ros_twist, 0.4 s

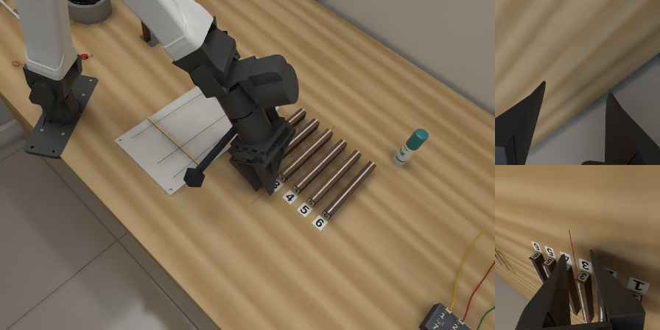R 464 -398 825, 54 -19 -82, -72 40 -56, 30. L 298 243 928, 2 -1 -100, 5 100 -1, 75. Camera 420 -712 1399, 2 53 -85, 98 15 11

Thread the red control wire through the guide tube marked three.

right_twist: {linear: {x: -0.061, y: 0.020, z: 0.107}, angular: {x: 0.01, y: 0.01, z: 0.01}}
right_gripper: {position: 0.038}
left_twist: {linear: {x: 0.000, y: 0.000, z: 0.000}, angular: {x: 0.00, y: 0.00, z: 0.00}}
left_gripper: {position: 0.075}
